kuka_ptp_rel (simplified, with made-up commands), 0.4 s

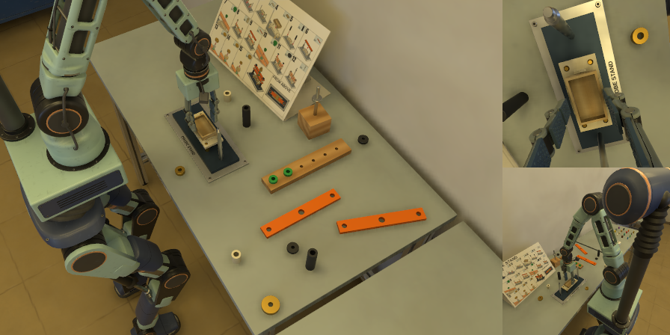R joints 8 22 12 135 -11 24 -76, 366 17 87, 0 0 -100, -100 1 0, 54. Torso joints 376. Base. Camera 3 -873 1168, 29 51 -81, 86 -51 -1

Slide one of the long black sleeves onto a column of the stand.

PTP_REL {A1 0.12, A2 2.00, A3 -1.47, A4 -13.33, A5 3.86, A6 11.28, A7 6.04}
GRIP(37.9)
